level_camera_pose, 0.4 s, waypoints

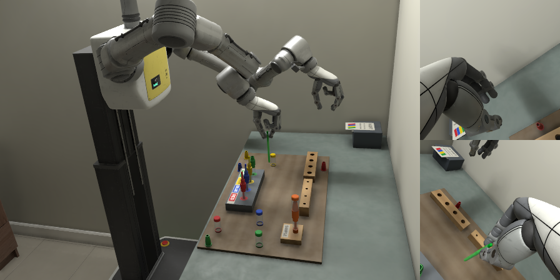R 139 562 1223, 1 100 0, 100 -1 1, 0, tips 17 39 134, 17 60 136, 7 47 78, -11 43 69. L 370 536 1366, 0 100 0, -96 0 28, 30, tips 15 -28 134, 26 -73 135, 7 -74 135, -11 -44 71. Camera 793, -4 42 91, 100 10 0
R535641556501600500600499501000t500500500i500500500m500500500r500500500 L593634592500600500404500528030t500500500i500500500m500500500r500500500

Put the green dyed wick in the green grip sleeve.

R525640573500600500600500507000t501502500i500498499 L593634592500600500404500528029t500499500i500501500m500501500r500500499
